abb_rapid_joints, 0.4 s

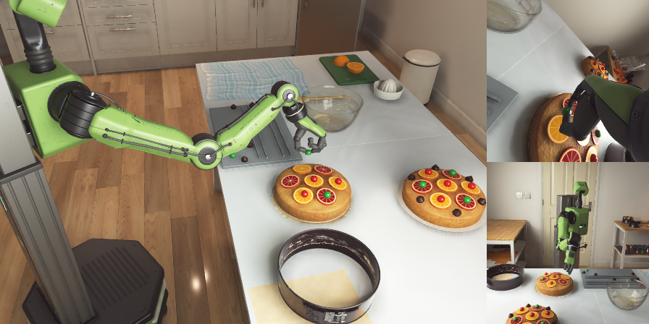R joints 54 31 66 -96 12, 619 -487 101, -20 -10 -97, 79 -61 -10, 6, tips 18 31 107, 18 61 108, 6 43 67, -10 41 60. Torso joints 537. Base. Camera -259 -1182 907, 52 60 -61, 75 -66 0
MoveAbsJ [54.5,30.8,66.2,-96.2,11.8], vmax, fine, tool0;
g_MoveTo 6.3;
Set_thumb [17.7,30.8,107.0];
Set_index [17.9,60.9,108.1];
Set_middle [6.3,43.3,66.8];
Set_ring [-9.9,41.4,59.8];
Set_torso [537.5];
Set_base [0.0,0.0,0.0];

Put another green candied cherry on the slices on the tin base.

MoveAbsJ [66.6,32.7,38.6,-83.6,11.6], vmax, fine, tool0;
g_MoveTo 0.0;
Set_thumb [17.6,33.0,105.5];
Set_index [19.0,57.5,106.8];
Set_middle [6.2,43.3,66.7];
Set_ring [-9.9,41.4,59.7];
